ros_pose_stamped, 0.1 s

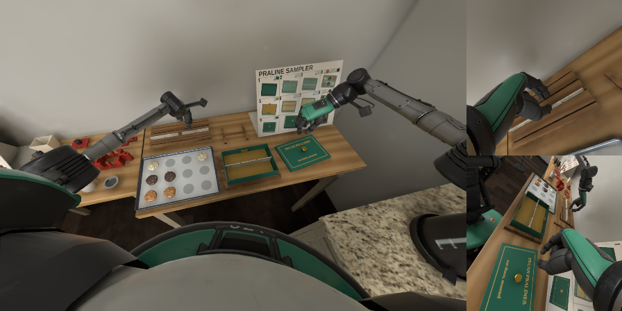R 533 -209 150, 0 -1 -100, -18 98 -1, 4, tips 15 34 125, 16 61 126, 6 44 74, -10 40 66, -21 39 59. L 582 295 77, -1 0 -100, -93 -36 1, 15, tips 15 -32 124, 24 -62 125, 6 -62 125, -10 -41 66, -22 -39 59. Base. Head 8 56. Camera 73 10 610, 55 8 -83, 14 -99 0
right_pose: {position: {x: 0.5327, y: -0.2088, z: 0.1503}, orientation: {x: 0.090, y: -0.996, z: 0.003, w: 0.002}}
right_gripper: {position: 0.0039}
right_thumb: {thumb_x: 0.0149, thumb_y: 0.0336, thumb_z: 0.1247}
right_index: {index_x: 0.0161, index_y: 0.0612, index_z: 0.1257}
right_middle: {middle_x: 0.0065, middle_y: 0.0437, middle_z: 0.0745}
right_ring: {ring_x: -0.0097, ring_y: 0.0403, ring_z: 0.0657}
right_little: {little_x: -0.0212, little_y: 0.0393, little_z: 0.0592}
left_pose: {position: {x: 0.5822, y: 0.2952, z: 0.0766}, orientation: {x: 0.823, y: -0.568, z: -0.002, w: 0.002}}
left_gripper: {position: 0.0152}
left_thumb: {thumb_x: 0.0151, thumb_y: -0.0320, thumb_z: 0.1242}
left_index: {index_x: 0.0239, index_y: -0.0622, index_z: 0.1252}
left_middle: {middle_x: 0.0062, middle_y: -0.0621, middle_z: 0.1253}
left_ring: {ring_x: -0.0098, ring_y: -0.0407, ring_z: 0.0660}
left_little: {little_x: -0.0216, little_y: -0.0394, little_z: 0.0592}
base: {forward: 0.0000, left: 0.0000, turn_left: 0.000}
head: {pan: 0.139, tilt: 0.971}

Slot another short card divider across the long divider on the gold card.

right_pose: {position: {x: 0.5327, y: -0.2087, z: 0.1502}, orientation: {x: 0.090, y: -0.996, z: 0.003, w: 0.002}}
right_gripper: {position: 0.0041}
right_index: {index_x: 0.0160, index_y: 0.0613, index_z: 0.1257}
right_middle: {middle_x: 0.0057, middle_y: 0.0435, middle_z: 0.0739}
right_ring: {ring_x: -0.0098, ring_y: 0.0405, ring_z: 0.0657}
right_little: {little_x: -0.0209, little_y: 0.0392, little_z: 0.0592}
left_pose: {position: {x: 0.5826, y: 0.2944, z: 0.0682}, orientation: {x: 0.821, y: -0.571, z: -0.005, w: -0.001}}
left_gripper: {position: 0.0155}
left_thumb: {thumb_x: 0.0152, thumb_y: -0.0320, thumb_z: 0.1242}
left_index: {index_x: 0.0239, index_y: -0.0623, index_z: 0.1252}
left_middle: {middle_x: 0.0062, middle_y: -0.0624, middle_z: 0.1253}
left_ring: {ring_x: -0.0098, ring_y: -0.0407, ring_z: 0.0662}
left_little: {little_x: -0.0214, little_y: -0.0393, little_z: 0.0589}
base: {forward: 0.0000, left: 0.0001, turn_left: 0.000}
